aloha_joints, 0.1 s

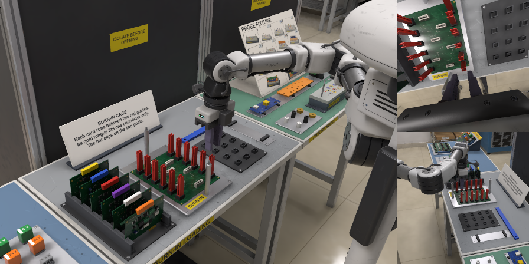R joints 46 95 -87 125 -83 90 -116, 617 116 133, -1 1 -100, 26 -97 -1, 23. Torso joints 637. Base. Camera -121 686 737, 70 -49 -52, -55 -83 5
[0.800, 1.663, -1.510, 2.173, -1.453, 1.562, -2.029, 0.20, 0.637, 0.000, 0.000, 0.000]

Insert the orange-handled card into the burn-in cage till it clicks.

[0.755, 1.693, -1.480, 2.170, -1.412, 1.569, -1.862, 0.20, 0.637, 0.000, 0.000, 0.000]
